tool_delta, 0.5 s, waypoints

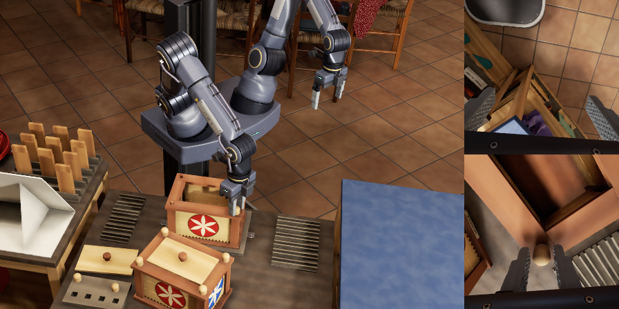R 63 1179 1245, 0 100 0, 63 0 77, 28. L 373 1069 1684, 0 100 0, 77 0 64, 110. Base. Camera 1350, 3 62 79, 100 -4 0

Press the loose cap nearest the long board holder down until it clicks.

R500500482500500500500 L500500500500500500500 B500500501
